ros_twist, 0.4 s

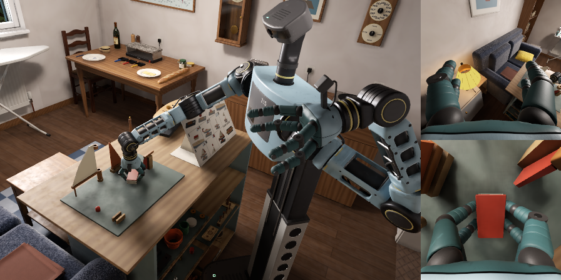R 551 -274 27, -4 -21 -98, -98 20 0, 39, tips 18 -27 131, 19 28 131, -19 27 131, -19 -28 131. L 307 409 645, 94 -10 -33, -9 -100 3, 112, tips 19 66 131, 19 -66 131, -19 -66 131, -19 66 131. Base. Camera 542 818 924, -26 -80 -54, -96 25 8

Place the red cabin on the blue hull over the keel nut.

right_twist: {linear: {x: 0.000, y: 0.000, z: 0.045}, angular: {x: 0.00, y: 0.00, z: 0.00}}
right_gripper: {position: 0.024}
right_thumb: {thumb_x: 0.000, thumb_y: -0.005, thumb_z: 0.001}
right_index: {index_x: 0.000, index_y: 0.004, index_z: 0.000}
right_middle: {middle_x: 0.000, middle_y: 0.003, middle_z: 0.001}
right_ring: {ring_x: 0.000, ring_y: -0.005, ring_z: 0.000}
left_twist: {linear: {x: 0.000, y: 0.000, z: 0.000}, angular: {x: 0.00, y: 0.00, z: 0.00}}
left_gripper: {position: 0.112}
left_thumb: {thumb_x: 0.000, thumb_y: 0.000, thumb_z: 0.000}
left_index: {index_x: 0.000, index_y: 0.000, index_z: 0.000}
left_middle: {middle_x: 0.000, middle_y: 0.000, middle_z: 0.000}
left_ring: {ring_x: 0.000, ring_y: 0.000, ring_z: 0.000}
cmd_vel: {linear: {x: 0.000, y: 0.000}, angular: {z: 0.000}}
